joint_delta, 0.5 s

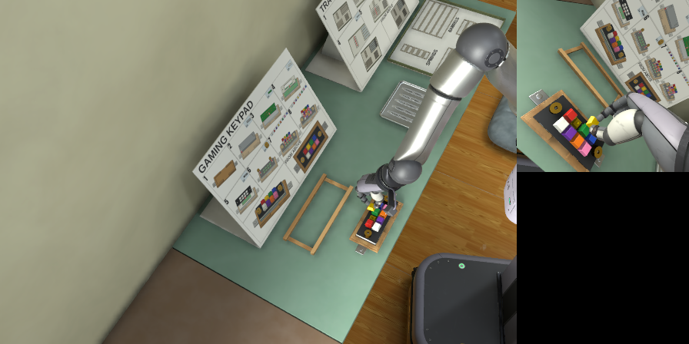R joints 145 -3 31 121 102 34 -62, 414 -8 69, -20 8 -98, 91 -36 -22, 3, tips 13 29 104, 13 51 105, 5 38 53, -9 35 47. Torso joints 746. Base. Camera 462 664 1312, 17 -50 -85, -98 -16 -10

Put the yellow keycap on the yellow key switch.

R475471512480496500527497t501507498i501493498m500500500r500500501 B500500500
